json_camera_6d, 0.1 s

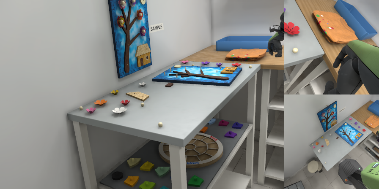R 668 -190 1369, 12 93 34, -1 -34 94, 21, tips 17 22 106, 17 72 108, 6 44 74, -10 40 66. Base. Camera 379, -10 -94 -32
{"arm": {"position": [0.668, -0.190, 1.369], "rotation": [-0.993, 0.117, 0.032, -0.010, -0.338, 0.941], "gripper": 0.021, "thumb": [0.017, 0.022, 0.106], "index": [0.017, 0.072, 0.108], "middle": [0.006, 0.044, 0.074], "ring": [-0.010, 0.040, 0.066]}, "base": [0.000, 0.000, 0.000]}

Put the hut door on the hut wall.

{"arm": {"position": [0.673, -0.179, 1.360], "rotation": [-0.991, 0.129, -0.045, -0.081, -0.293, 0.953], "gripper": 0.021, "thumb": [0.017, 0.022, 0.106], "index": [0.016, 0.072, 0.107], "middle": [0.006, 0.044, 0.074], "ring": [-0.010, 0.041, 0.066]}, "base": [0.000, 0.000, 0.000]}
